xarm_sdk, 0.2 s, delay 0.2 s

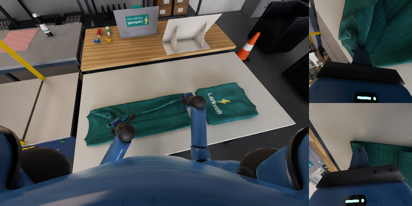R 539 -197 40, 60 12 -79, -78 -16 -61, 4. L 341 238 64, 43 52 -74, -58 -46 -67, 3. Base. Head 0 60. Camera 97 0 746, 50 0 -87, 0 -100 0
right.set_servo_cartesian([539.3, -197.1, 39.7, -142.5, 0.1, -78.3])
right.set_gripper_position(32)
left.set_servo_cartesian([341.0, 237.9, 63.9, -137.8, 5.9, -46.3])
left.set_gripper_position(26)
base.move(0.0, 0.0, 0.0)
head.move(0.1, 59.9)

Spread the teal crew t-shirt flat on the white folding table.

right.set_servo_cartesian([537.5, -197.4, 33.6, -140.8, 0.3, -78.3])
right.set_gripper_position(34)
left.set_servo_cartesian([338.1, 236.8, 46.0, -137.8, 5.9, -45.6])
left.set_gripper_position(31)
base.move(0.1, 0.0, 0.0)
